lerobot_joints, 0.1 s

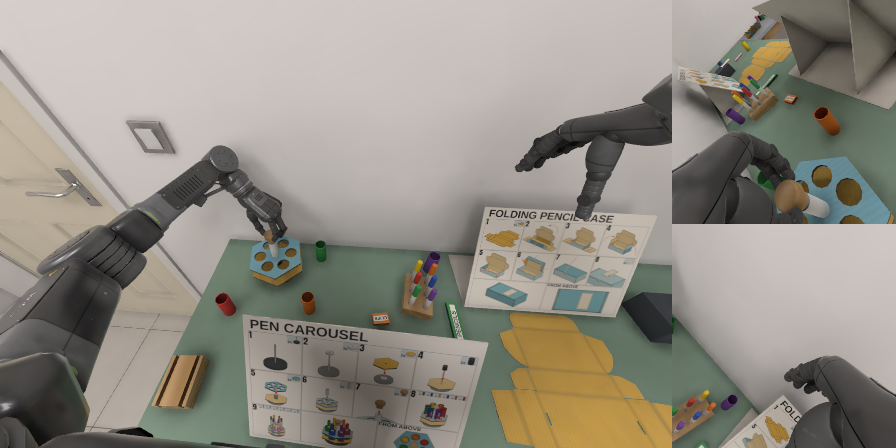R joints 88 70 -51 117 87 -92 30, 405 -300 459, 0 0 -100, 97 26 0, 96, tips 15 -12 123, 21 106 124, 4 106 125, -13 107 122, -28 104 102. L joints 64 37 -59 60 102 -91 -89, 511 235 174, 1 -1 -100, 30 95 0, 25, tips 15 -27 124, 24 -67 125, 6 -67 125, -10 -43 56, -22 -42 51. Torso joints 397. Base. Head 5 46. Camera 72 7 690, 69 6 -72, 9 -100 0
{"right_j1.pos": 88.2, "right_j2.pos": 70.2, "right_j3.pos": -51.4, "right_j4.pos": 116.8, "right_j5.pos": 86.9, "right_j6.pos": -91.6, "right_j7.pos": 30.0, "right_grip.pos": 100, "right_thumb_x.pos": 15.0, "right_thumb_y.pos": -12.1, "right_thumb_z.pos": 123.1, "right_index_x.pos": 21.1, "right_index_y.pos": 105.7, "right_index_z.pos": 124.2, "right_middle_x.pos": 4.0, "right_middle_y.pos": 106.3, "right_middle_z.pos": 125.3, "right_ring_x.pos": -12.5, "right_ring_y.pos": 106.7, "right_ring_z.pos": 121.6, "right_little_x.pos": -28.2, "right_little_y.pos": 104.4, "right_little_z.pos": 102.2, "left_j1.pos": 64.0, "left_j2.pos": 36.7, "left_j3.pos": -58.8, "left_j4.pos": 60.3, "left_j5.pos": 102.1, "left_j6.pos": -91.2, "left_j7.pos": -89.0, "left_grip.pos": 26, "left_thumb_x.pos": 15.4, "left_thumb_y.pos": -26.9, "left_thumb_z.pos": 124.0, "left_index_x.pos": 23.8, "left_index_y.pos": -66.6, "left_index_z.pos": 124.9, "left_middle_x.pos": 6.1, "left_middle_y.pos": -67.1, "left_middle_z.pos": 125.0, "left_ring_x.pos": -10.1, "left_ring_y.pos": -43.4, "left_ring_z.pos": 55.7, "left_little_x.pos": -22.1, "left_little_y.pos": -42.1, "left_little_z.pos": 50.5, "t1.pos": 396.7, "forward.pos": 0.0, "left.pos": 0.0, "turn_left.pos": 0.0, "pan.pos": 5.0, "tilt.pos": 46.0}

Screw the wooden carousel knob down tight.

{"right_j1.pos": 88.2, "right_j2.pos": 70.2, "right_j3.pos": -51.4, "right_j4.pos": 116.8, "right_j5.pos": 86.9, "right_j6.pos": -91.6, "right_j7.pos": 30.0, "right_grip.pos": 100, "right_thumb_x.pos": 14.9, "right_thumb_y.pos": -12.0, "right_thumb_z.pos": 123.1, "right_index_x.pos": 21.1, "right_index_y.pos": 105.6, "right_index_z.pos": 124.3, "right_middle_x.pos": 3.9, "right_middle_y.pos": 106.3, "right_middle_z.pos": 125.3, "right_ring_x.pos": -12.6, "right_ring_y.pos": 106.7, "right_ring_z.pos": 121.6, "right_little_x.pos": -28.2, "right_little_y.pos": 104.3, "right_little_z.pos": 102.2, "left_j1.pos": 61.4, "left_j2.pos": 40.5, "left_j3.pos": -57.4, "left_j4.pos": 67.0, "left_j5.pos": 101.5, "left_j6.pos": -84.0, "left_j7.pos": -77.8, "left_grip.pos": 26, "left_thumb_x.pos": 16.5, "left_thumb_y.pos": -26.2, "left_thumb_z.pos": 124.0, "left_index_x.pos": 23.6, "left_index_y.pos": -67.6, "left_index_z.pos": 124.9, "left_middle_x.pos": 6.1, "left_middle_y.pos": -68.0, "left_middle_z.pos": 124.9, "left_ring_x.pos": -10.4, "left_ring_y.pos": -42.8, "left_ring_z.pos": 55.9, "left_little_x.pos": -21.7, "left_little_y.pos": -42.1, "left_little_z.pos": 50.4, "t1.pos": 396.7, "forward.pos": 0.0, "left.pos": -0.1, "turn_left.pos": 0.0, "pan.pos": 5.0, "tilt.pos": 46.0}
